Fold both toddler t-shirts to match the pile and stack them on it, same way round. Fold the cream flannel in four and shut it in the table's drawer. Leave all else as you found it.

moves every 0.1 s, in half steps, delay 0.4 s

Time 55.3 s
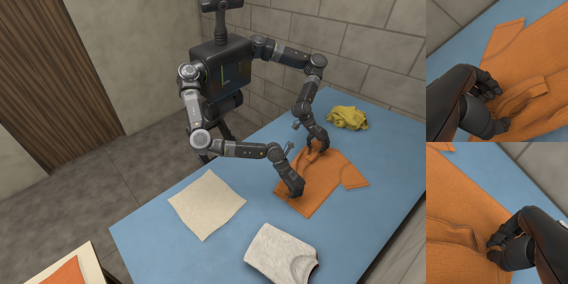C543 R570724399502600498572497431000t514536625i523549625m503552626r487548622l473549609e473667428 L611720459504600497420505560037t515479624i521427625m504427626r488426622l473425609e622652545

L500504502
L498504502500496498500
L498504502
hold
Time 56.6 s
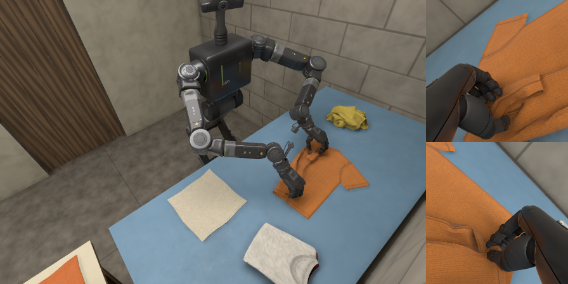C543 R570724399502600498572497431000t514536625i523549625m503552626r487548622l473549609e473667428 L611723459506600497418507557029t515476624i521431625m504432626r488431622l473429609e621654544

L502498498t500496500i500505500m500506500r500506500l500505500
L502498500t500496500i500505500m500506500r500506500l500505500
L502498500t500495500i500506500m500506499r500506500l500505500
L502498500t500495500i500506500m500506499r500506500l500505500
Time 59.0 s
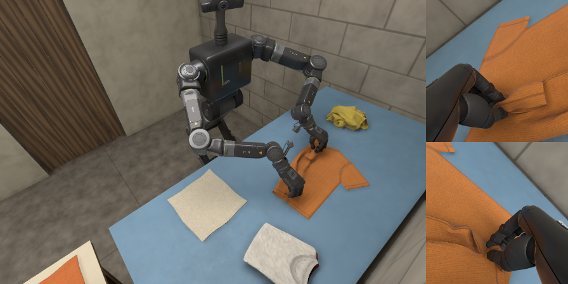C543 R569722400503600497572496431000t514536625i523549625m503552626r487547622l473549609e471666428 L612721459506600496418508557000t515464626i523450626m503451627r487453621l472451609e621652544

R480474513 L496470504498504500500
R480476515498500498500 L496470504498504498500
R478476515 L496468504498504498500
R477480517498500498500 L494470506498504498500
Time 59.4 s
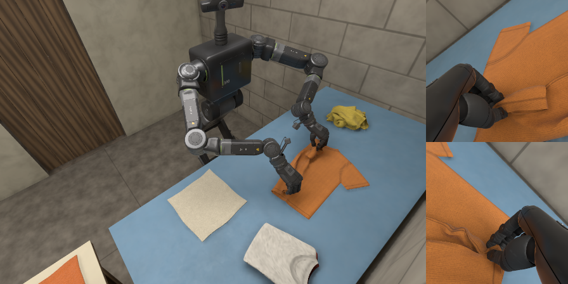C543 R566717401504600496572494431000t514536625i523549625m503552626r487547622l473549609e467665426 L612717459507600495420508559000t515464626i523450626m503451627r487453621l472451609e622650545

R475480519498500498500 L494470508498504498500
R473482523498500498500 L492470510498504498500
R469482525498500498500 L490468512498506498500e508480512
R469484527498500498500 L487468516
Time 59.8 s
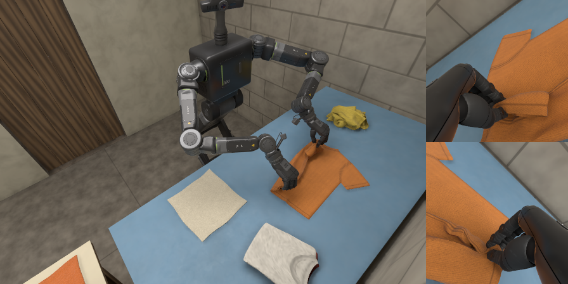C543 R563713404505600494572492431000t514536625i523549625m503552626r487547622l473549609e462664426 L612711459508599494422510561000t515464626i523450626m503451627r487453621l472451609e624647547

R467486529498500498500 L485470522500504498500
R467486529498500498500e468492499 L483472525498506498500
R467490529498500498500 L483474527
R469494527498500498500 L483478527498504498500
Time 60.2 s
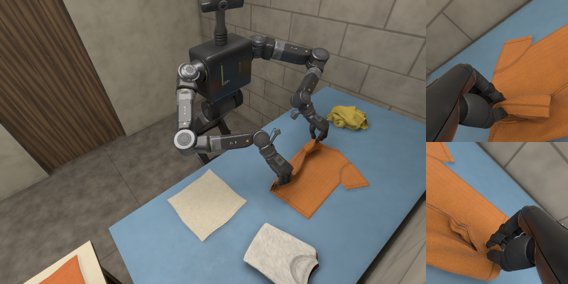C543 R557710409507599493572490431000t514536625i523549625m503552626r487547622l473549609e456664425 L610705462509599492424512564000t515464626i523450626m503451627r487453621l472451609e625644550

R471498529 L481484525500504498500
R473502527500500498500 L481490525500506498500
R473504525498500498500 L481492525498506500500
R473508525498500498500 L481492525498504500500
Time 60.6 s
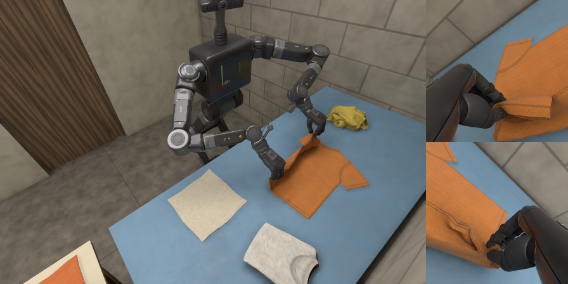C543 R550708415509599491571487431000t514536625i523549625m503552626r487547622l473549609e450663426 L606700467510599490426514566000t515464626i523450626m503451627r487453621l472451609e626642554

R473508527498500498500 L483492525498504498500
R475510525498500498500 L483494525
R477512523 L481496525500504498500
R479514521498500498500 L483496523498504498500
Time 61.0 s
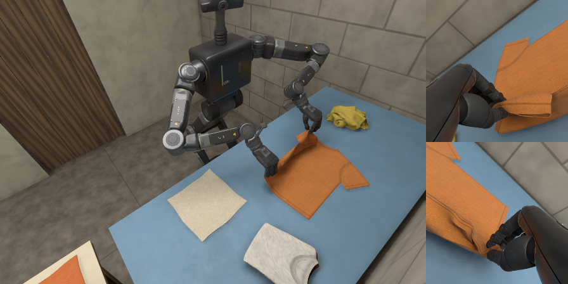C543 R546709419510599490571486431000t514536625i523549625m503552626r487547622l473549609e445664427 L603699471510599489428515568000t515464626i523450626m503451627r487453621l472451609e627642557

R481514521 L485496522e502496512
R483514519 L485498520500504500500e502494510
R485512516498500498500 L487498518
R486512514 L489498516500502500500
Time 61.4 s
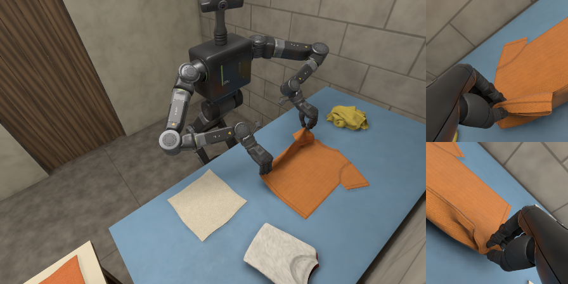C543 R541711423511599489571484431000t514536625i523549625m503552626r487547622l473549609e440666429 L600698475511599488431517570000t515464626i523450626m503451627r487453621l472451609e627643560

R488510512 L490498514498502498500
R492506506 L492498510
R496502504
hold
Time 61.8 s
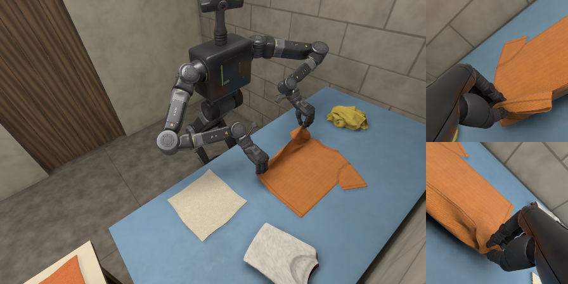C543 R538714426512598488571482432000t514536625i523549625m503552626r487547622l473549609e437668431 L597698479511599488432517571000t515464626i523450626m503451627r487453621l472451609e627642562

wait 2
R498500502504500504500 L502506496506502504500
R496504504508500508500 L506512492510504508500
R494508506512500512500e510488490 L510518488514506512500
R492510506514500516500 L509522484516506513500
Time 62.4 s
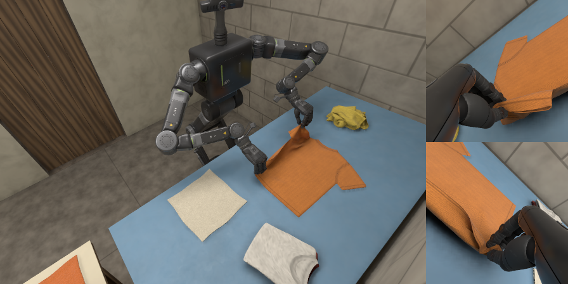C543 R537715427512598488571482432000t514536625i523549625m503552626r487547622l473549609e436668431 L597698480512598487433518572000t515464626i523450626m503451627r487453621l472451609e627642562

R492510504517500517500 L511526482520508513500
R494510504519500519500 L515528480522508515500
R496506502521500521500 L517528477523510517500
R498506498521500523500 L519530473525510519500
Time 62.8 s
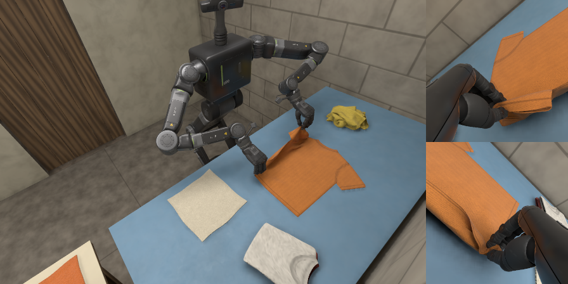C543 R536717428507600494572491431000t514536625i523549625m503552626r487547622l473549609e438666430 L598701479506600494434509575000t515464626i523450626m503451627r487453621l472451609e627642561

R502502496521500523500 L519530471525510519500e495492460
R506502494523498523500 L521528471527510519500
R508500490523498523500 L521526471527510519500
R508500486523500523500 L521526469525510517500
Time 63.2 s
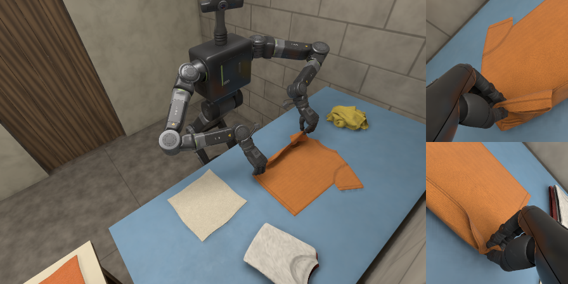C543 R535719429493600507571510431000t514536625i523549625m503552626r487547622l473549609e443665428 L600707475495599510439490578000t515464626i523450626m503451626r487453621l472451609e627641556

R511500484521500523500 L521524469523510517500
R513500484519500521500 L521522471522510515500
R513498484517500519500 L519518473520508515500
R513498484517500517500 L517516475518508513500
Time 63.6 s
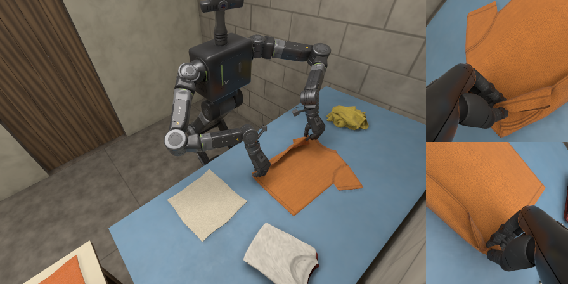C543 R536720428475594524568534435000t514537625i523549625m503552626r487547622l473549609e451663426 L605714469483594531448465578000t515464626i523450626m503451626r487453621l472451609e625641547

R512500486512500514500 L515512480516506511500
R510500488510500510500 L511510484512504510500
R506498492506500506500 L506504490506502504500
hold
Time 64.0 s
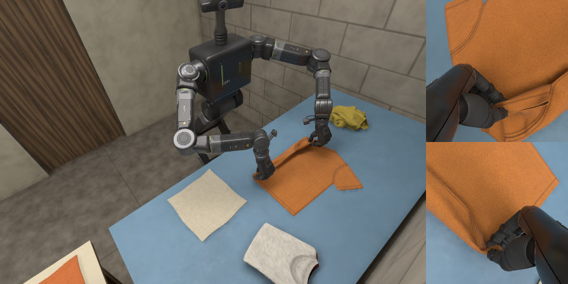C543 R538720425463586535562551441000t514537625i523549625m503551625r487547622l473549609e461662425 L608718463475586545458448574000t515464626i523450626m503451626r487453621l472451609e621643536

hold
hold
L500498502500500500500
hold
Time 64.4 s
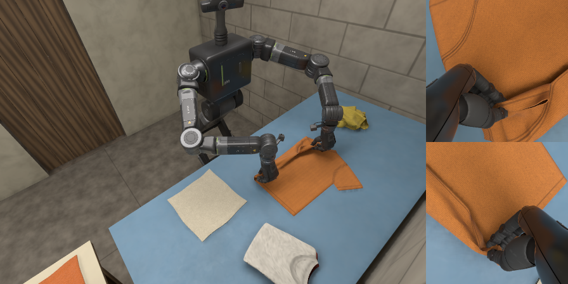C543 R539720423459582540559557444000t514537625i523549625m503551625r487547622l473549609e466662425 L610719461472582551461442572000t515464626i523450626m503451626r487453621l472451609e618645531

hold
hold
R498498502498500500500 L500498502498500498500
R498498502496500498500t502514495i498495498m501500499r500505501l498504501 L500498500496500498500t501486495i498505498m501501498r499495502l499496501
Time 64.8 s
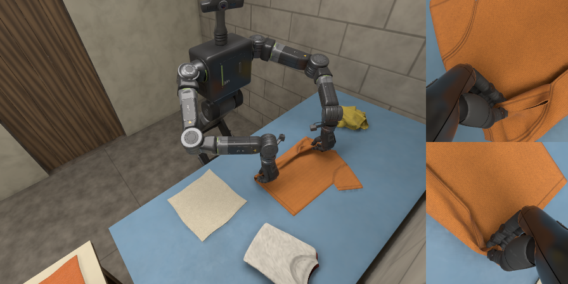C543 R539720423459582540559557443000t514537625i523549625m503551625r487547622l473549609e466662425 L610719461473582551461442572000t515464626i523450626m503451626r487453621l472451609e618645531

R498498502496500496500t501496499i500513502m500513501r499517502l496516503 L502496498492500496500t500504499i500487502m500484501r499481503l497482502
R498498502496500494500t501478500i500530502m500525501r498532501l498529501 L502496498490500494500t500521499i500474501m500475500r498468501l499469501
R498496502494500494500t501472500i500532500m500528500r500529499l501529499 L502496498488500494500t500525499i500470500m500473499r499471499
R500496500494500492500i498518498m500518499r502518498l503519498 L502498498488500494500t500521499i499478498m501484498r502483498l502485499
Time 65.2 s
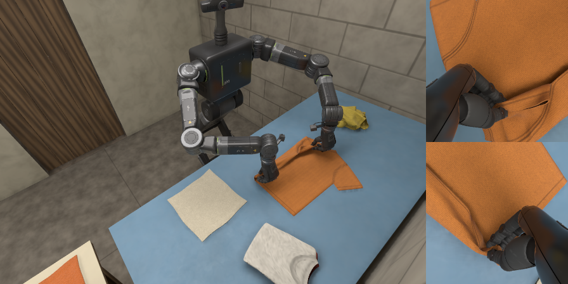C543 R539720423459583539560556443000t514537625i523549625m504552625r487548622l472550609e465662425 L610719461473583550461444573000t515464626i522450626m503451626r487452622l472450610e618645531

R500496500494500494500t500490499i498509498m500509499r502508498l502510498 L502498498490502494500t500509499i499488498m501489499r502492499l502491498
R498498500494500494500i499503499l501504499 L504498498490500494500t500503500m500494500e506492510
R498498502494500494500 L502498500492500494500
L502498500492500496500
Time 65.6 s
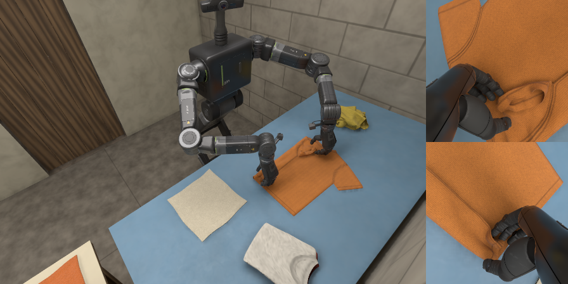C543 R539720423463586536562552441052t515513625i522580626m504580626r487581622l471582610e463662425 L611719460476587543459451577049t515487624i522422626m504423625r486420622l471420611e619644534

hold
hold
hold
hold
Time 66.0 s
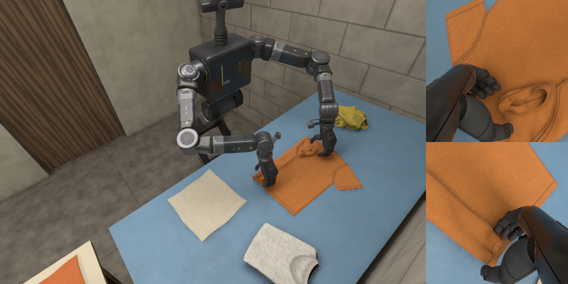C543 R539720422466588533563547439058t515510624i521583625m504583625r488584621l472585609e461662425 L611719459480590538458457580057t515490624i521417626m504417625r487417622l472414609e621643536

R502498498494500494500 L502498496494500496500
R506496494490500488500e488494498 L506496492488500492500
R508496490486500484500 L510496488482502491500
R508496488483500483500 L511496484480502489500
R510498488481502481500 L513498482476502487500
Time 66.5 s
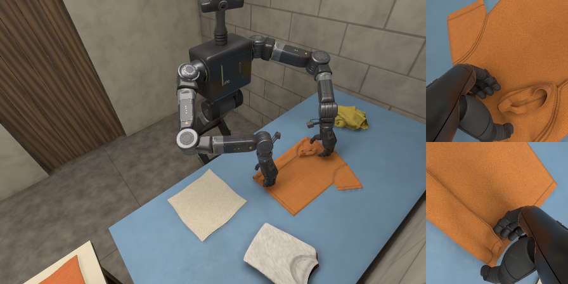C543 R540720422467589532564546438058t515510624i521583625m504583625r488584621l472586609e460663425 L612719459480591536458459580057t515490624i521417626m504417625r487417622l472414609e621644537

R511496484479500477500 L515496478472502485500
R513494482475500475500 L517498477469502483500
R513496482475500475500 L515498476469502483500
R513496484477500475500 L517498475472502485500
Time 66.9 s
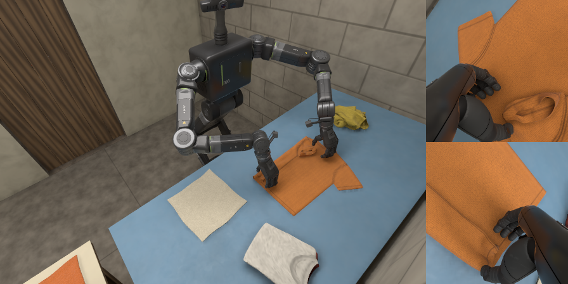C543 R542720419477595522568531434058t515510624i521583625m504583625r488584621l472586609e456662425 L614719455488596524456473586057t515490624i521417626m504417625r487417622l472414609e622644540

R515496482479500477500 L517496473474502487500
R515496480479500479500 L517496473476502489500
R515496480481500481500 L519496471478500489500
R513494482483500483500 L519496473482500491500
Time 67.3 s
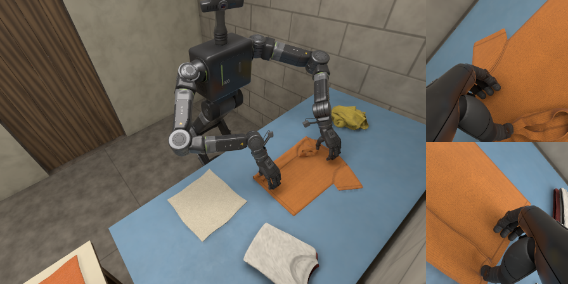C543 R545719415494600506572508431058t515510624i521583625m504583625r488584621l472586609e451664426 L618719449499600504456496589057t515490624i521417626m504417625r487417622l472414609e623647544

R513494484483500483500 L517496475484500491500
R513496484486500484500 L515496478484500492500
R512496486488500486500 L511496480484500492500e496512496
R510496488490500488500e498506502 L509496484488500494500
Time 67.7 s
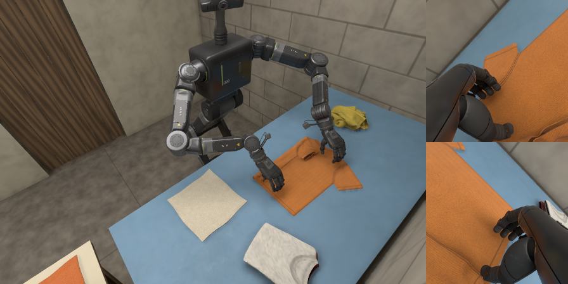C543 R549719410507600493572490431058t515510624i521583625m504583625r488584621l472586609e448667428 L622719442506599489456512589057t515490624i521417626m504417625r487417622l472414609e622650544

R506496492492500490500e498504502 L510496488490500494500
R504498496494500494500e498502502
R500498500
hold
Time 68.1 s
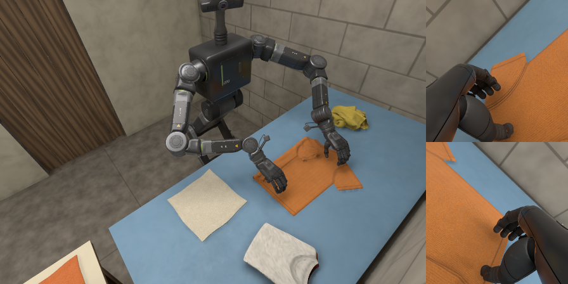C543 R552718406517597484570476433058t515510624i521583625m504583625r488584621l472586609e447669429 L626718437511597479458524587057t515490624i521417626m504417625r487417622l472414609e621653544

hold
B504500500
B514498500
B528496500
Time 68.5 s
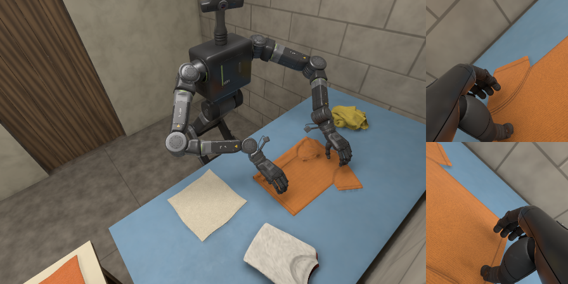C543 R552718406519596482569474433058t515510624i521583625m504583625r488584621l472586609e447669429 L626718437512597477458526587057t515490624i521417626m504417625r487417622l472414609e621653544

B540494500
B546494500
B546494500
B539495500
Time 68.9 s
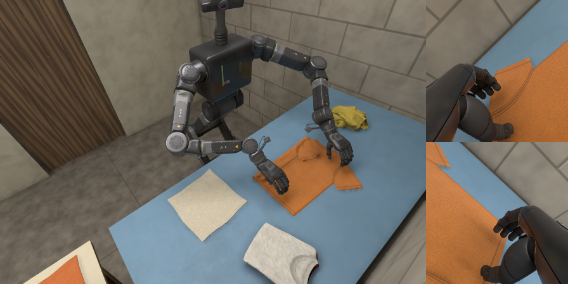C543 R555717402519596481569473433058t515510624i521583625m504583625r488584621l472586609e450669424 L628717433512596476458527587057t515490624i521417626m504417625r487417622l472414609e624654539

L496492506 B527496500
B512498500
hold
hold
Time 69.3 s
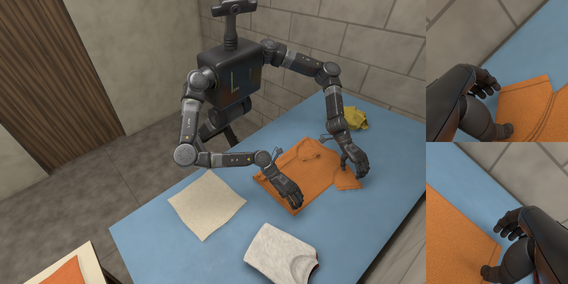C543 R566719383518597482570474433058t515510624i521583625m504583625r488584621l472586609e460669408 L639719414512597478458525587057t515490624i521417626m504417625r487417622l472414609e633653522

hold
L504504496
hold
hold
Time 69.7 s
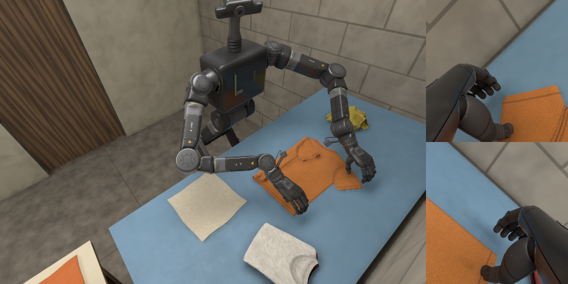C543 R566718382519596481569473433058t515510624i521583625m504583625r488584621l472586609e460669405 L640717413512596477458526587057t515490624i521417626m504417625r487417622l472414609e635653520

hold
hold
hold
hold
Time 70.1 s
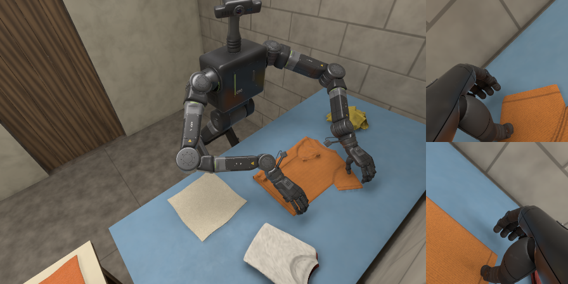C543 R567718381519597482569474433058t515510624i521583625m504583625r488584621l472586609e461669405 L640718412512597477458526587057t515490624i521417626m504417625r487417622l472414609e635654519

R500500500502502502500t500504500i500498500m500498500r500498500l500498500 L498500498502504500500t500496500i500502500m500502500r500502500l501502500
R500502500504502504500t500509500i500492500m500492500r500492500l500492500 L496502496506510502500t500491500i500508500m500508500r500508500l501508500
R500504500506504506500t500513500i500488500m500488500r500488500l500488500 L494504492508516502500t500487500i500512500m500512500r500512500l500512500
R498504500506504508500t500512500i500488500m500488500r500488500l500489500 L494506492510520504500t500489500i500512500m500512500r500512499l500511500
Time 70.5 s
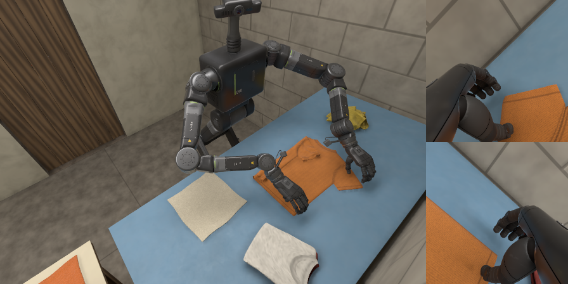C543 R566718382519596482569474433058t515510624i521583625m504583625r488584621l472586609e461669405 L640718412512597477458526587057t515490624i521417626m504417625r487417622l472414609e635653520

R498506500508506508500t500503500i500499500m500499500r500495500l500495500 L492506490512522504500t500497500i500502500m500501500r500505499l500505500
R500506500510506508500t500498500i500499500m500498500 L492506488512522504500i500502500m500501500r500502500
R500508500510506510500t500502500i500498500m500498500r500498500l501498500 L490506488512524504500t500501500i500502500m500501500r500501500l500502500
R500506500508506510500t500505499i500495499m500496499 L492506488512524504500t500494499i500506499m500504499
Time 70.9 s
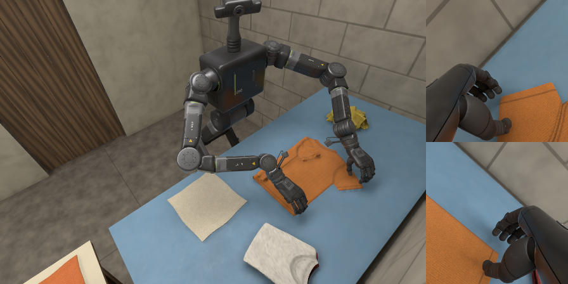C543 R566719382515598485569479430035t515522624i521572625m504572625r488572621l472574609e463669405 L639720411509598481466521592035t515478625i521428626m504428625r487428622l472426609e635650517

R498506500508506510500t500501500i500498500m500498500r500498500 L494506488512522504500t500498500i500502500m500502500
R498506500508506508500t500501500i500499500m500499500 L494506490510520504500t500496500i500502500m500501500
R500504500508504506500t500506499i500497500m500498500 L494504492508518504500t500493499i500504500m500502500
R500504500506504506500t500501500i500499500m500499500 L494502494506514502500t500499500i500499500m500501500e489506480
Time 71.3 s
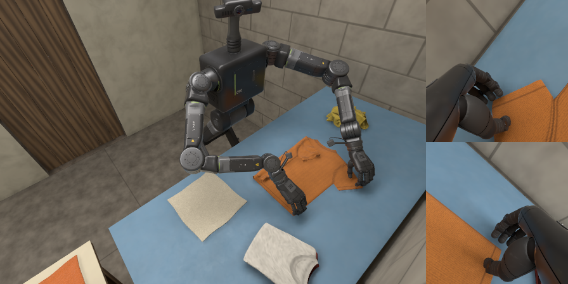C543 R566721382508599491567488427030t515524624i521569625m504569625r488569621l473571609e466669404 L638721409504599489481512597031t515477624i521431625m504430625r487430621l473429609e633644510

Rt500506499i500497499m500498499 L494500498504510502500t500502500i500498500
Rt500497501i500502500m500501500 L496498500502504500500
hold
Ri500502501
